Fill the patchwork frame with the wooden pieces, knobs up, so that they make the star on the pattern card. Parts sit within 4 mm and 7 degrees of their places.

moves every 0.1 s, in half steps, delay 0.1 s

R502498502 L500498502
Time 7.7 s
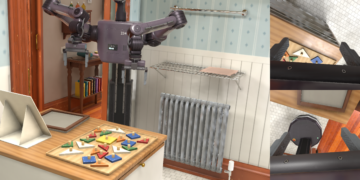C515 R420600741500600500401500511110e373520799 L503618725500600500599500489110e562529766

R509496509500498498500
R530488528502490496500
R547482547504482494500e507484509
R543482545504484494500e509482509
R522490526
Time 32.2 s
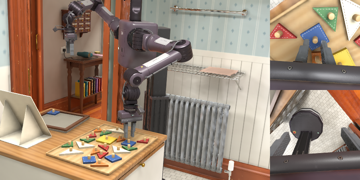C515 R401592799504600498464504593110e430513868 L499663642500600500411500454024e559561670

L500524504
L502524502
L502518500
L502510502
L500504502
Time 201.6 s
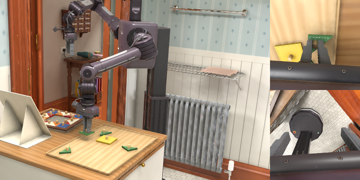C515 R402592799504600498464504593110e430513868 L448659646500600500421500561011e515558654

L456488559500492500500
L445496572500490500500
L438500582500490500500
L436500588500490500500
L436498588500488500500e412494520
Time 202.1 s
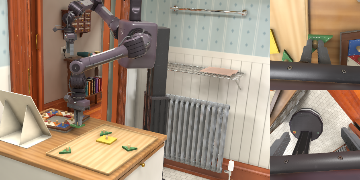C515 R401592799504600498464504593110e430513868 L434658664500600500416500554011e502557654

L436498588500488500500
L434496588500488502500
L436500586500488502500
L440502580500490500500
L447502571500490500500
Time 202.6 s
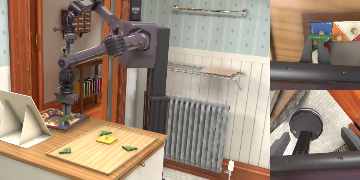C515 R401592799504600498464504593110e430512868 L417658686500600500411500545011e479557661

L460504555500492500500
L473506540500496502500e460504527
L484506525502498502500e473502518
L491502513500498500500
L496500506500498500500
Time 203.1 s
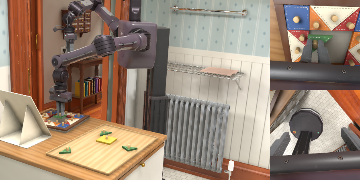C515 R401592799504600498464504593110e431513868 L406660699500600500408500540011e467559669

hold
L502498500
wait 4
L502500498
hold
hold
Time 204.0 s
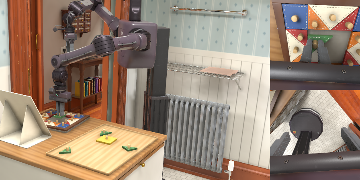C515 R401592799504600498464504593110e430513868 L406660700500600500408500539011e466559669

hold
L504510502
L504522502
L504526502
L502520502
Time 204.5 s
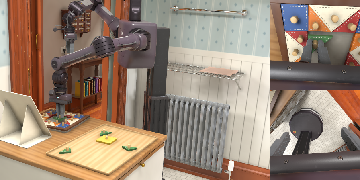C515 R401592799504600498464504593110e430513868 L406664700500600500408500539011e465561670

L502516500
L502512498
L504508498
L504506496
hold
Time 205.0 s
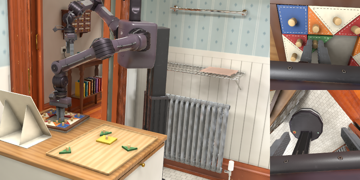C515 R401592799504600498464504593110e430513868 L406668699500600500408500539011e465563670

L502500500500500500513
hold
hold
hold
hold
hold
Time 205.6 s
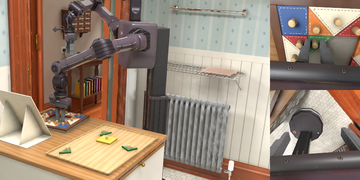C515 R401592799504600498464504593110e430513868 L406668699500600500408500539024e465563670

hold
L502500500
hold
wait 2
L504484500
L504470500
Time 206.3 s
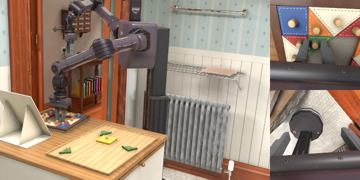C515 R401592799504600498464504593110e430513868 L406668699500600500408500539024e465563670

L506462498500498500500
L513460493500494500500
L527474482500490500500
L542490469500486500500
L557498454500480500500
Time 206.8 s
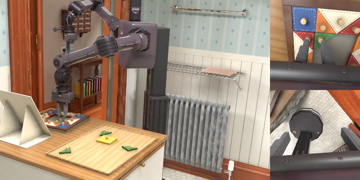C515 R401592799505600497464504593110e430513868 L410660696500600500406500534024e469560667

L570498445500474500500e569496463
L582498439500470500500e577496463
L587498436500470500500e589496466
L587498434500470500500
L587498434500468500500
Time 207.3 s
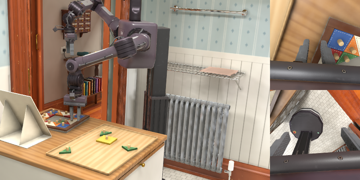C515 R401592799505600498464504593110e430513868 L429660681500600500401500511024e491559657

L587498434500468500500
L587498434500468498500
L587498434498468498500
L587498434498468500500
L587498436500470500500
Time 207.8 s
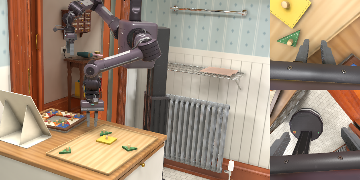C515 R402592799504600498464504593110e430513868 L452660663500600500402500481024e519559654

L587498436500470500500
L587496434500468500500
L587496434500468500500e566506527
L585498436500468500500e560508526
L583500435500468500500e547508523
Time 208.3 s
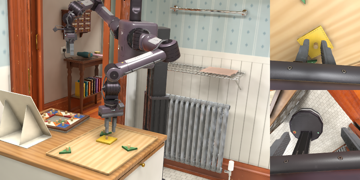C515 R402592799504600498464504593110e430513868 L479659642500600500414500450024e542560660

L578502441498472498500
L570506449498476500500
L555512460500480500500
L540514471500486500500
L525512482498490500500
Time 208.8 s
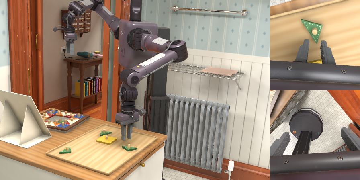C515 R402592799504600498464504593110e430513868 L497662628500600501428500431024e552561666

L517508491
hold
hold
L500498502
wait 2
L502498502
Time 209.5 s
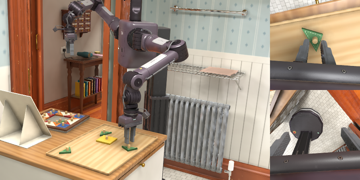C515 R401592799504600498464504593110e430513868 L500663626500600500430500429024e553560666

L502498504
hold
hold
hold
L500510502
L500522502
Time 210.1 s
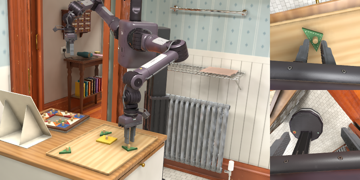C515 R401592799504600498464504593110e430513868 L500663626500600500430500429024e553560666

L500522502
L502518502
L502510502
L502504502
L502502502
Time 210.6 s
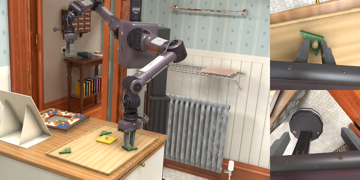C515 R401592799504600498464504593110e430513868 L500669626500600500430500429024e550560664

L502500502
hold
L500496502500500500476
hold
L502498502
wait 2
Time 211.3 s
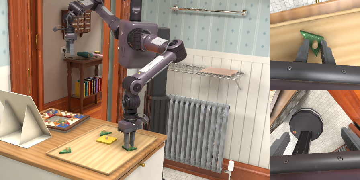C515 R401592799504600498464504593110e430513868 L499669626500600500430500429024e550560664

hold
hold
hold
L502482502
L500466504e513504509
L498454506e512506507
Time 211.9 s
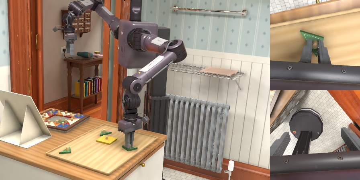C515 R401592799504600498464504593110e430513868 L500668626500600500430500429011e551560665

L489448511500502500500
L477460520500506500500
L460474531500510500500
L443488542500514500500
L432496554500516498500
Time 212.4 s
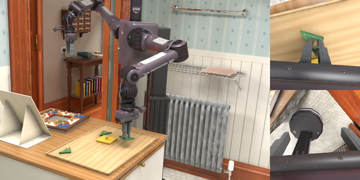C515 R402592799504600498464504593110e430513868 L494657630500600500427499432011e553561666

L424498559500518500500
L420498563500520500500
L417500565502522500500
L417500565502522500500
L417498565500520500500
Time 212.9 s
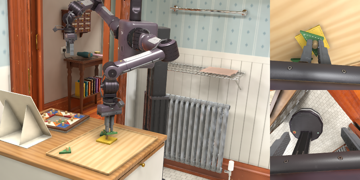C515 R401592799504600498464504593110e430513868 L473657645500600500416500446011e539559659

L418498563500520502500
L417498565500520502500
L417498565500520500500
L415498564500522500500e398496495
L415498564500522500500e398490501
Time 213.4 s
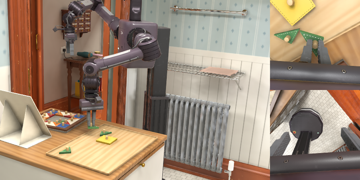C515 R401592799504600498464504593110e430512868 L449658662500600500407500463011e516559654

L418498563500520502500
L418498563500520502500
L418498563500520500500
L418498563500520500500
L417498565500520502500
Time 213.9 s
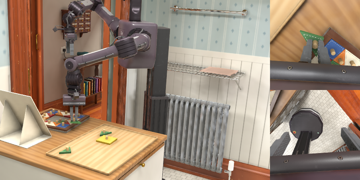C515 R401592799504600498464504593110e430513868 L425658679500600500402500483011e489558657

L417498565500520502500
L418498563500522500500
L420498563500522500500e410500562
L426502557500518502500
L434502550500516502500
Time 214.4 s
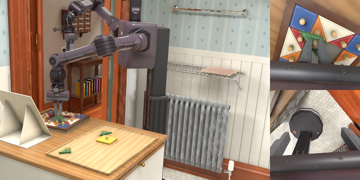C515 R401592799504600498464504593110e431513868 L404658694501600500400501501011e465559670

L449504539500512502500
L464506530500510502500
L479506517
L489504509500502500500
L498500504500502500500
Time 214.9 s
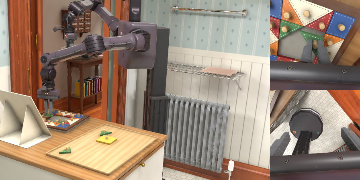C515 R401592799504600498464504593110e431513868 L389660706500600500401500513011e453561682

hold
L502498500
hold
L502500500
L502510500
L504522500
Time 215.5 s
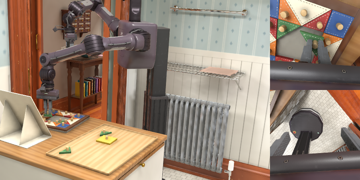C515 R401592799504600497464504593110e431513868 L388660706500600500401500514011e452561683

L504526500
L502522500
L502514500
L502510500
L500508500
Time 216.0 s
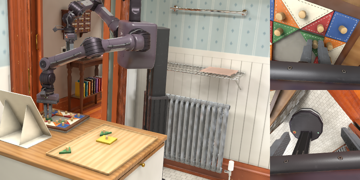C515 R401592799504600498464504593110e431513868 L388666706500600500401500514011e451564684

L498506500
L500504500
L502502500500498500513
hold
hold
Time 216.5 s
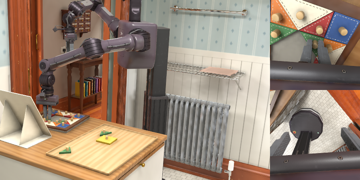C515 R401592799504600498464504593110e431513868 L387668706500600500401500514011e451565685

hold
hold
hold
hold
hold
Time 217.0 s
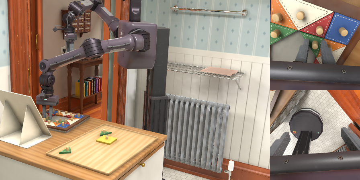C515 R401592799505600498464504593110e431513868 L387668706500600500401500513024e451566685

hold
hold
L504498498
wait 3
L502484500
L502470500
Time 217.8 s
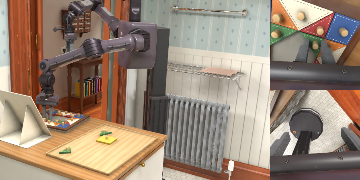C515 R401592799504600498464504593110e431513868 L387668706500600500401500513024e451566685

L506462498
L516462495500498500500
L531474488500492500500
L545492481500486500500
L564500472500482500500e543494455
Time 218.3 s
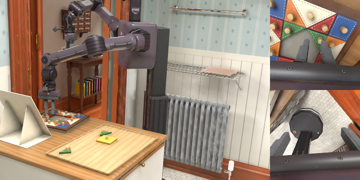C515 R401592799505600497464504593110e431513868 L390660704500600500401500511024e455561680

L579498465500480500500
L587498462500476500500
L591498462500474500500
L593498460500474498500
L595498460500474498500
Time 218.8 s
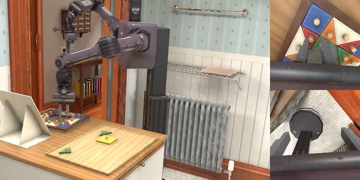C515 R402592799505600498464504593110e431513868 L414660694499600500401499488024e472560665

L595498460500474500500
L593498460500474500500e584494470
L593500460500474498500
L593498460500474500500
L595498460500474500500
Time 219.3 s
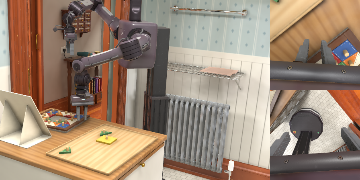C515 R401592799504600498464504593110e430513868 L439660683500600500407500463024e498560655

L591498462500474500500
L585504466500476498500
L574508469500480498500
L558510476500484500500
L543512483500488500500
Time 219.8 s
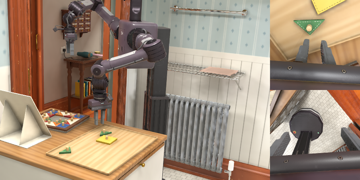C515 R402592799504600498464504593110e430513868 L462661673500600500418500443024e525560655

L529512490500492500500
L516508495
hold
L502500502
hold
hold
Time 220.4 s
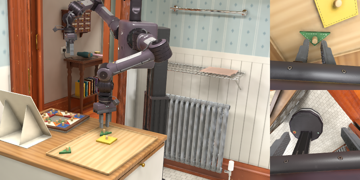C515 R401592799504600498464504593110e430513868 L467663670500600500420500439024e532560656

L502498502
hold
hold
L500498504
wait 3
L502512502
L502524502
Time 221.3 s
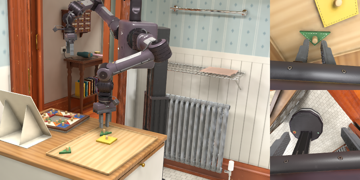C515 R401592799504600498464504593110e430513868 L467663671500600500420500439024e531560656

L502524502
L500518500
L502510502
L502506502
hold
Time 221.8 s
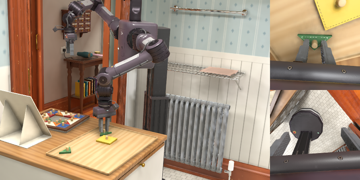C515 R401592799504600498464504593110e430513868 L467669671500600500420500439024e529560656

hold
L502498502500500500476
hold
hold
hold
hold
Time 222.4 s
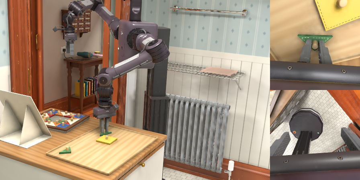C515 R401592799504600498464504593110e430513868 L467670671500600500420500439014e528560656

hold
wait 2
L502482502
L500466502
L498454506
L491450511
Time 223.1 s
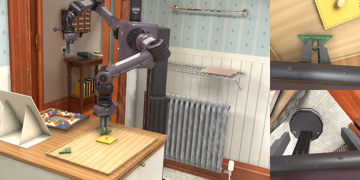C515 R401592799504600498464504593110e430513868 L467666671500600500420500439011e530560656

L477460520498502500500
L460474531498504500500
L443488544500506498500
L432496552500508498500e403500487
L426500559500510500500e392498495
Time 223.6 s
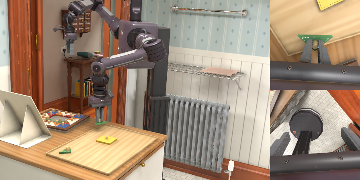C515 R402592799504600498464504593110e430513868 L458657677500600500419500442011e522560654

L422500563500508502500e389498505
L419498565500508502500e389498513
L419498565500510500500
L420498563500510500500
L418498563500510500500
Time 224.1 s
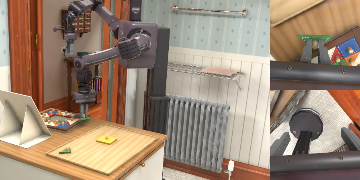C515 R401592799504600498464504593110e430513868 L438658692500600500415500448011e492560656

L418498563500510502500
L419498565500508502500
L419500565500508502500e410502560
L420500563500510500500
L426500555500508500500
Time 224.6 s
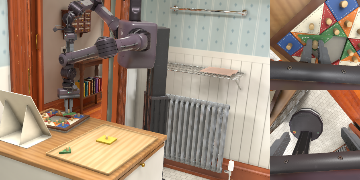C515 R401593799504600498464504593110e431513868 L413658710500600500410500457011e466561669

L436502550502508502500
L451506539
L464506528500504502500
L479504517
L489502509
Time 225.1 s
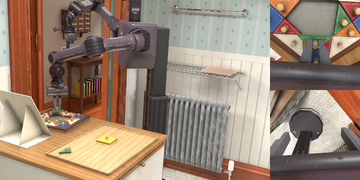C515 R401593799504600498464504593110e431513868 L397659722500600500407500462011e452563683

hold
hold
L502500500
hold
L502500500
L502510498
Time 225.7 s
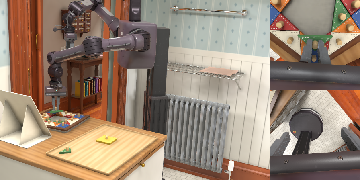C515 R401592799504600497464504593110e431513868 L394660724500600500407500463011e451563685

L504522498
L504526500
L502522500
L502516500
L502512502
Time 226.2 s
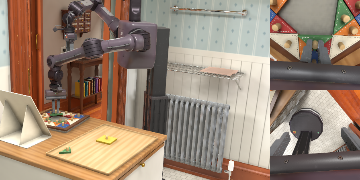C515 R401592799504600497464504593110e431513868 L394665724500600500407500463011e451566686

L502508504
L502506504
L502504502
L502502500500500500513
hold
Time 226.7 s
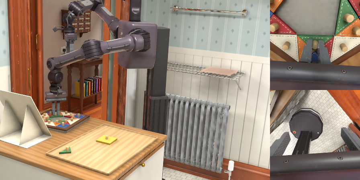C515 R401592799504600497464504593110e431513868 L394668725500600500407500463011e450568687

hold
hold
hold
hold
hold
